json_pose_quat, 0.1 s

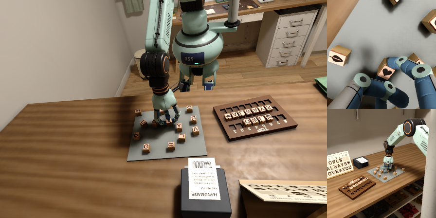R 600 12 854, -1 0 -100, 87 49 0, 29, tips 0 28 102, 17 9 148, -18 9 148. Camera 1024 230 1356, -64 -35 -68, -32 93 -17
{"arm": {"position": [0.600, 0.012, 0.854], "rotation": [0.003, -0.505, -0.863, -0.001], "gripper": 0.029, "thumb": [0.000, 0.028, 0.102], "index": [0.017, 0.009, 0.148], "middle": [-0.018, 0.009, 0.148]}}

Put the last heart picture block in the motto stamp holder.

{"arm": {"position": [0.600, 0.012, 0.853], "gripper": 0.014, "index": [0.007, 0.008, 0.143], "middle": [-0.007, 0.007, 0.144]}}
